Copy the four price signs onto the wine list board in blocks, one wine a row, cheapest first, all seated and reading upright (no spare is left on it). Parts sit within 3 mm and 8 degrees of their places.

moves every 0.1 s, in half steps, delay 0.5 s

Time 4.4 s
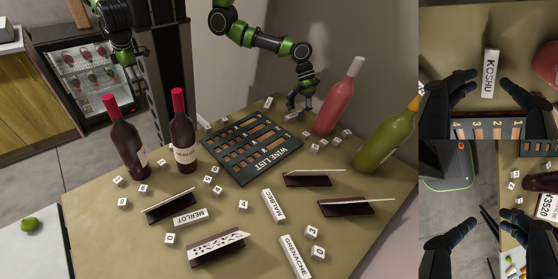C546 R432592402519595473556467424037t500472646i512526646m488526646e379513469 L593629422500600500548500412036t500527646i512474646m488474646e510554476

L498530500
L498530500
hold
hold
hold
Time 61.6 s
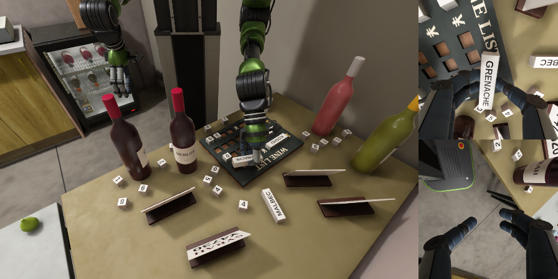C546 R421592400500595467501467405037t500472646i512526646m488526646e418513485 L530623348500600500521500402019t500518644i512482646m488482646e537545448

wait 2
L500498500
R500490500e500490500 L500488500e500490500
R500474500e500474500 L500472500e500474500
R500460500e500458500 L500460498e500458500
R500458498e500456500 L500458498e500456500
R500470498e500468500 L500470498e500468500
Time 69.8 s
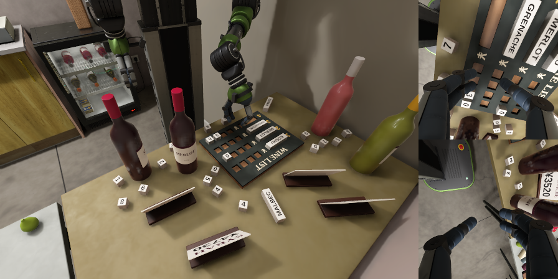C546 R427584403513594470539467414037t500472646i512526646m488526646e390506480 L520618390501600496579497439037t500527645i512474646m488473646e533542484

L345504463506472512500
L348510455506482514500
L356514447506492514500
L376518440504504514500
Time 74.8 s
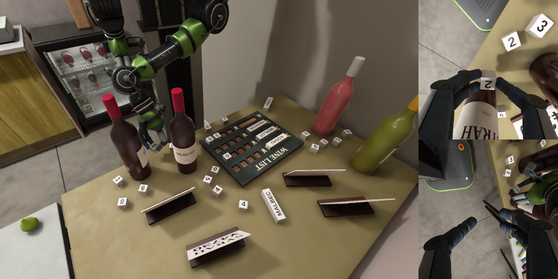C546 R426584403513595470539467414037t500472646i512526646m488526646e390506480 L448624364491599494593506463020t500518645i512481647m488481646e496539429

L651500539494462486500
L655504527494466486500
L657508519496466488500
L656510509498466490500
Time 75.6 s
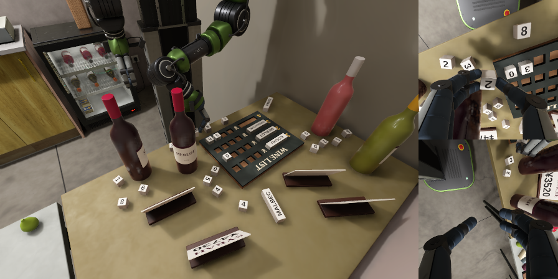C546 R427584403513595470539467414037t500472646i512526646m488526646e390506480 L487620379508599487598495521020t500518645i512481647m488481646e517546446

L601528471504468496500
L575524471504476498500
L551518476504482498500
L528510485
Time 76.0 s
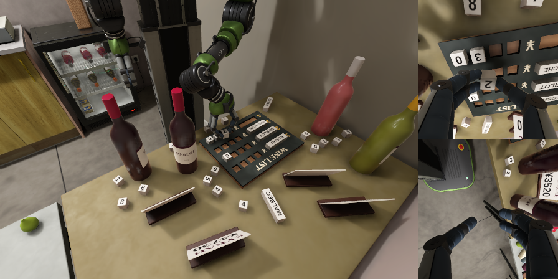C546 R427584403513595470539467414037t500472646i512526646m488526646e390506480 L514622379514598489591491542020t500518645i512481647m488481646e524547453

hold
hold
hold
hold
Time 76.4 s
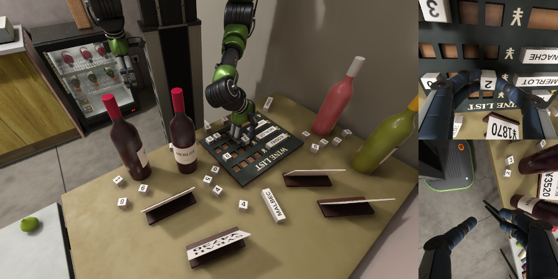C546 R427584403513595470539467414037t500472646i512526646m488526646e390506480 L531627374517598495581489557020t500518645i512481647m488481646e523546448

hold
hold
hold
L500500500
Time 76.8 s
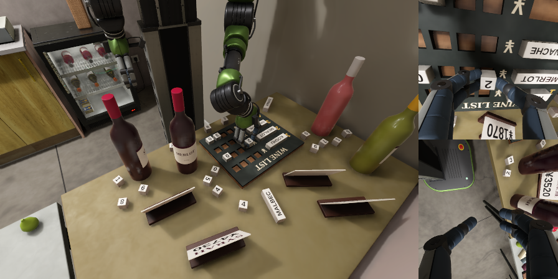C546 R427584403513595470539467414037t500472646i512526646m488526646e390506480 L534628373518598496579488560020t500518645i512481647m488481646e523546445

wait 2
L500500500498498502500
L500500502494496508500
L500502502492496510500
L502508502
L502512502
L500512500
L500510500
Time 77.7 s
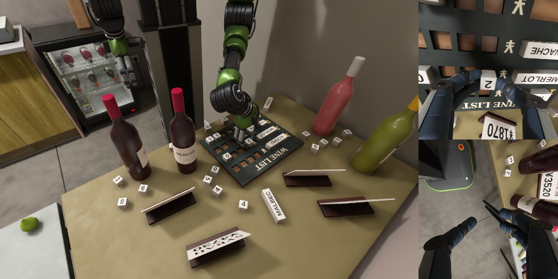C546 R427584403513595470539467414037t500472646i512526646m488526646e390506480 L534628373518598496579488560020t500518645i512481647m488481646e523546445

hold
hold
hold
L500502500t500496499i500504499m500504499
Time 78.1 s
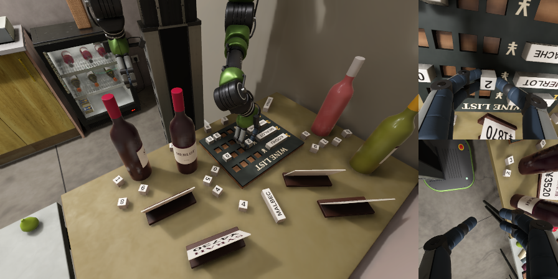C546 R427584403513595470539467414037t500472646i512526646m488526646e390506480 L534629373513599493579494562020t500518645i512481647m488481646e523546447

L500504500t500501500i500501500m500501500
Lt500501500i500498500m500498500
L502500500t500502500i500497500m500497500
L504484498500496502500t500503500i500495501m500496500
L510468492500494502500t500506500i500491501m500494500
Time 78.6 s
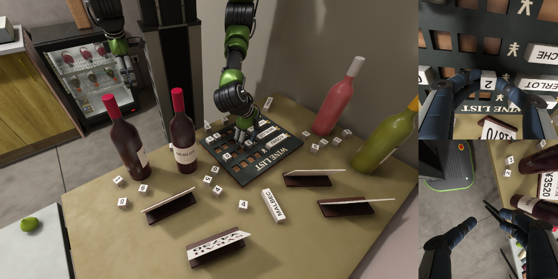C546 R427584403513595470539467414037t500472646i512526646m488526646e390506480 L533630373513599493579494562020t500519645i512482646m488481646e523546446

L532456489502488504500i500493500
L560456488502484506500i500496500
L594466493502478508500
L622478496502476508500
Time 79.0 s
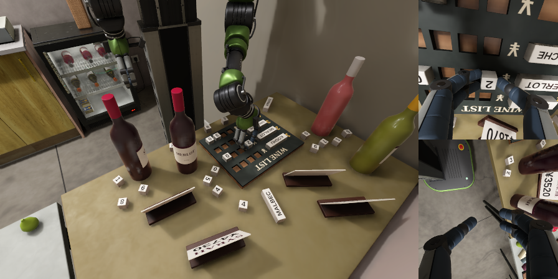C546 R427584403513595470539467414037t500472646i512526646m488526646e390506480 L533631373513599493579494562024t500521645i512481646m488480647e523546446

L644494499504474508500
L654506501504474508500
L658518503504474508500
L658524503502474506500
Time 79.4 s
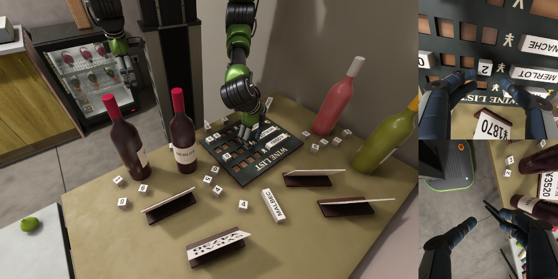C546 R427584403513595470539467414037t500472646i512526646m488526646e390506480 L538624371511599494575495566036t500527645i512474647m488474647e524546446

L650528503502476506500
L636528505502480504500
L608526504500484504500
L578522501500490502500
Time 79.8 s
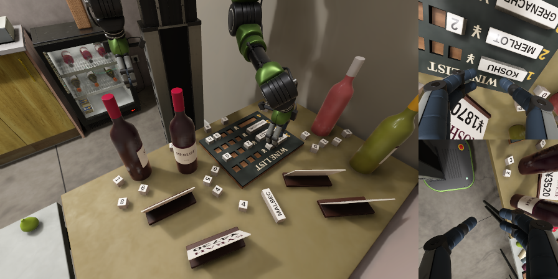C546 R427584403513595470539467414037t500472646i512526646m488526646e390506480 L561622371506600498564498577036t500527645i512473647m488474647e528545440

L542514501500494500500
hold
L502500502
hold
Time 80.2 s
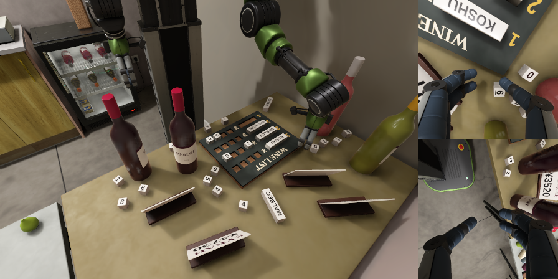C546 R427584403513595470539467414037t500472646i512526646m488526646e390506480 L588627372501600500552500585036t500527645i512473647m488474647e539541428

hold
L498516500500498500500
L498530500
L498528500
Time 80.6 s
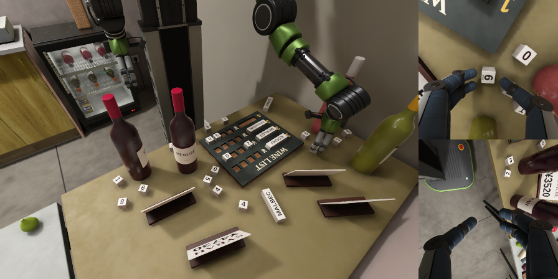C546 R427584403513595470539467414037t500472646i512526646m488526646e390506480 L598630372500600500548500588037t500527645i512473647m488474647e547538422

hold
hold
L498500502
hold
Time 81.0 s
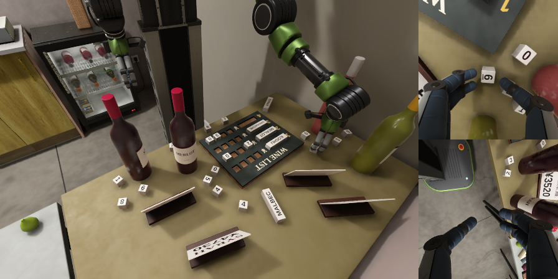C546 R427584403513595470539467414037t500472646i512526646m488526646e390506480 L598631372500600500547500588037t500527645i512473647m488474647e547537421

hold
L500500500t500496500i500504500m500504500
L500502500t500488500i500512500m500512500
Lt500494500i500506500m500505500
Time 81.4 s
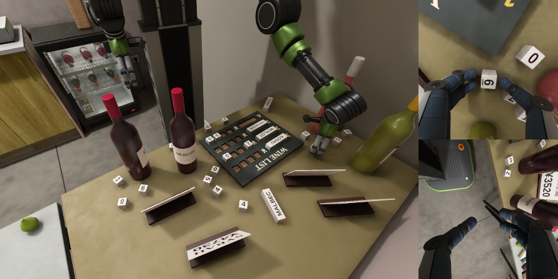C546 R427584403513595470539467414037t500472646i512526646m488526646e390506480 L598634372500600500547500588037t500527645i512473647m488474647e548536419

L498500502500502500500t500496499i500504499m500504499
L488488496500512500500t500494498i500505498m500506498
L472476491500524500500t500490497i500508498m500508498
L447460484500546500500t500491497i500507498
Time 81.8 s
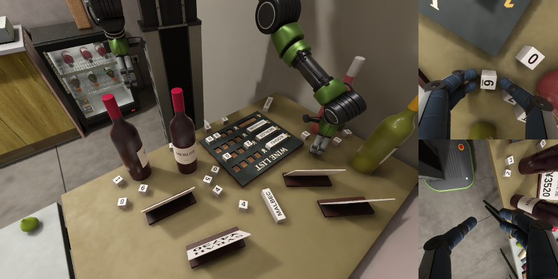C546 R427584403513595470539467414037t500472646i512526646m488526646e390506480 L598634372500600500547500588035t500526645i512474647m488474647e548536419

L423450483500564500500i500507498m500507498
L395446482498584500500
L375446484498596500500
L358454489500606500500
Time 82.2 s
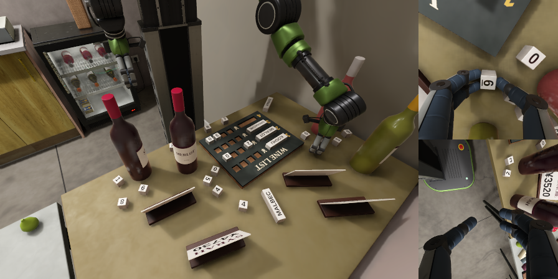C546 R427584403513595470539467414037t500472646i512526646m488526646e390506480 L598634372500600500549500587022t500520645i512481646m488481646e548536419

L350464491500610500500
L344478495500612500500
L344488497498612500500
L348500499498610502500
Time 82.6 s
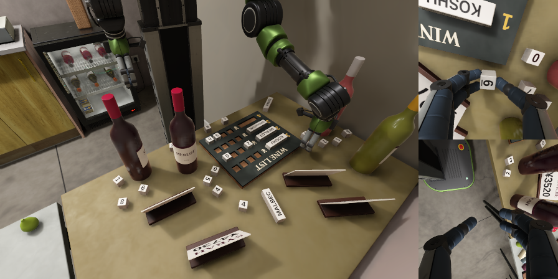C546 R427584403513595470539467414037t500472646i512526646m488526646e390506480 L586627368500600500576500565020t500518645i512481646m488481646e537542430

L360510503500606502500
L380524506500598502500
L404534509500586502500
L436540510498566502500
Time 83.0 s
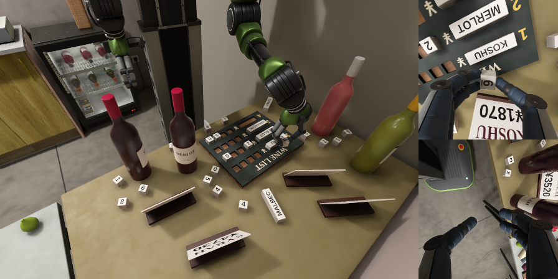C546 R427584403513595470539467414037t500472646i512526646m488526646e390506480 L560620366501600500600499506020t500518645i512481646m488481646e526546448

L464540509498546502500
L486530506498526502500
L496516504
hold
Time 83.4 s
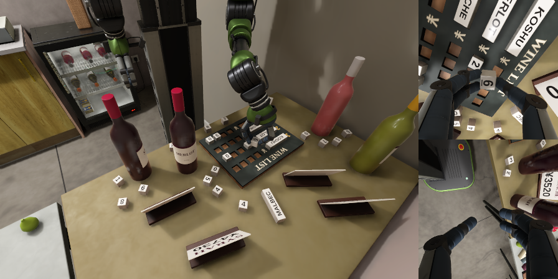C546 R427584403513595470539467414037t500472646i512526646m488526646e390506480 L535621366501600501583499444020t500518645i512481646m488481646e525546460

L500500500500500502500
hold
hold
hold
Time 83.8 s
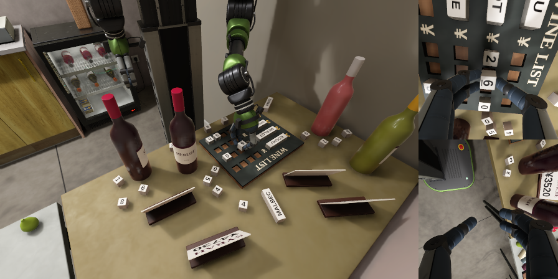C546 R427584403513595470539467414037t500472646i512526646m488526646e390506480 L527627368501600500560499420020t500518645i512481646m488481646e526546464

L500502498
L498502496
L498506496
L500508498
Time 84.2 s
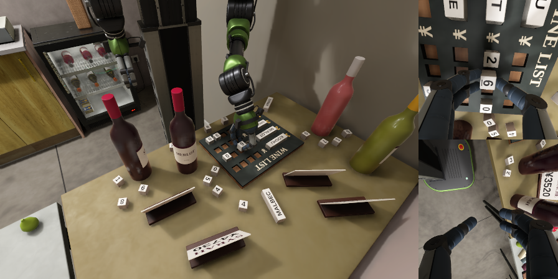C546 R427584403513595470539467414037t500472646i512526646m488526646e390506480 L527628368500600500559500419020t500518645i512481646m488481646e526546464

L500508500
L500508500
L500508500
L500512500
L500510502
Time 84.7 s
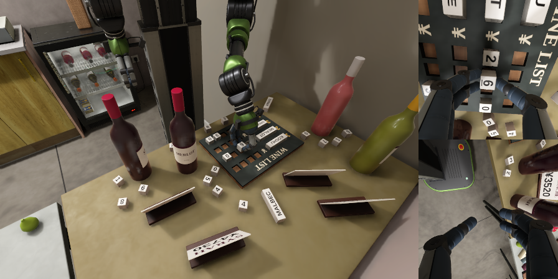C546 R427584403513595470539467414037t500472646i512526646m488526646e390506480 L526628367500600500559500419020t500518645i512481646m488481646e525546463

L500500500
hold
hold
hold
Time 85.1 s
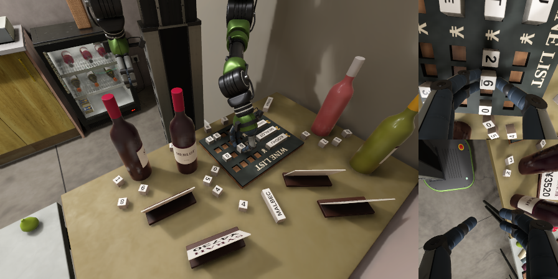C546 R427584403513595470539467414037t500472646i512526646m488526646e390506480 L526630367500600500559500419020t500518645i512481646m488482646e525546463

hold
hold
L500498500
L500496502
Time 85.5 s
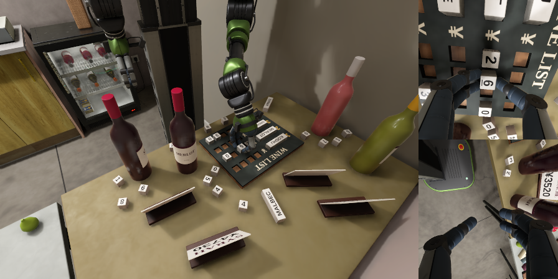C546 R427584403513595470539467414037t500472646i512526646m488526646e390506480 L526630367500600500559500419020t500518645i512482646m488482646e525546463

L500492502
hold
hold
L500500500
L500504500
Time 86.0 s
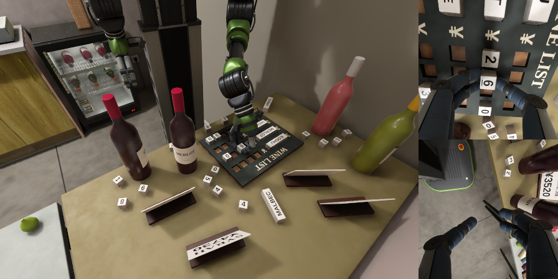C546 R427584403513595470539467414037t500472646i512526646m488526646e390506480 L526630367500600500559500420020t500518645i512482646m488482646e525546463

L500508500
L502510500
L502510500
hold
L500504500
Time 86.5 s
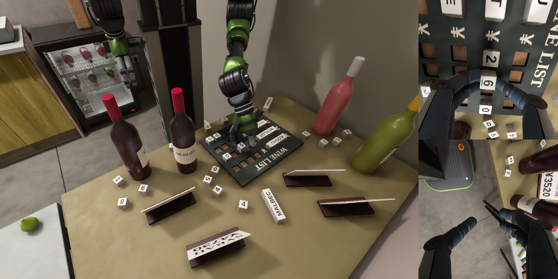C546 R427584403513595470539467414037t500472646i512526646m488526646e390506480 L526629368500600500559500419020t500518645i512482646m488482646e525546463

hold
hold
hold
L500500500t500496499i500504499m500505499
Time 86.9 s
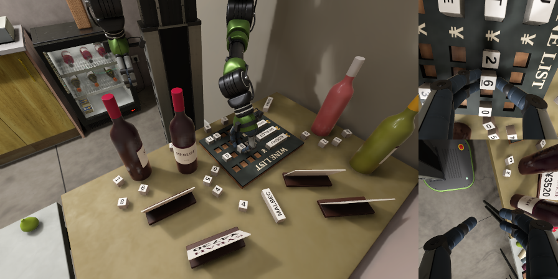C546 R427584403513595470539467414037t500472646i512526646m488526646e390506480 L526631368500600500559500419020t500518645i512482646m488482646e525546463

L500502500t500499500i500501500m500501500
Lt500501500i500499500m500499500
L498498500t500502500i500497500m500497500
L492486496502494502500t500503500i500496500m500496500
L480472489506486504500t500506500i500494500m500493500
L463462473508474508500i500495500
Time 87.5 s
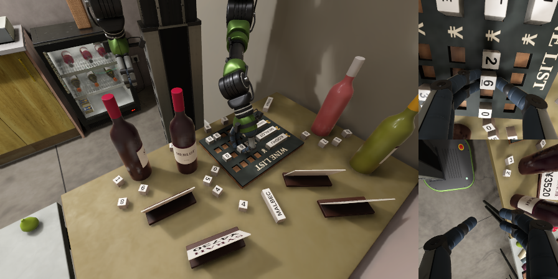C546 R427584403513595470539467414037t500472646i512526646m488526646e390506480 L526631368500600500559500419021t500519645i512481646m488481647e525546463

L447462458512466510500t500504500
L432474440512456512500
L424488429512450514500i500499500
L425506422513448516500t500501500
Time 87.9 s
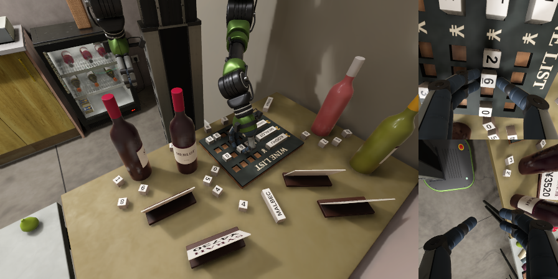C546 R427584403513595470539467414037t500472646i512526646m488526646e390506480 L526630367499600500561501421027t500522645i512478647m488478647e525546462

L431516424511452516500
L448522438508460512500
L462522455504470508500
L481516477
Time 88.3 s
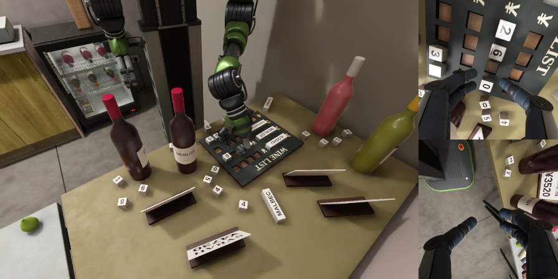C546 R427584403513595470539467414037t500472646i512526646m488526646e390506480 L516624360493600506576509436036t500527645i512474647m488474647e524547452

L494508490500492504500
L500502500500498502500
hold
hold
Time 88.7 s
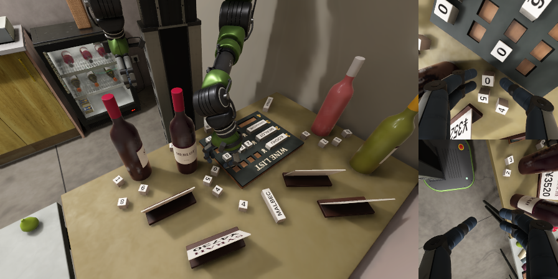C546 R427584403513595470539467414037t500472646i512526646m488526646e389506480 L504627347482598508590520461037t500528645i512474647m488474647e519543431

hold
hold
L500500502500502500500
L500506502
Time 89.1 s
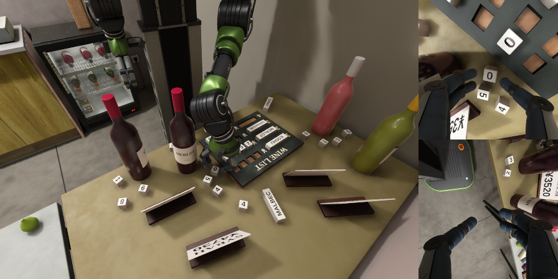C546 R427584403513595470539467414037t500472646i512526646m488526646e390506480 L502629345480598508591521466037t500528645i512474647m488474647e517541425

L500522502
L500536502
L500532502
hold
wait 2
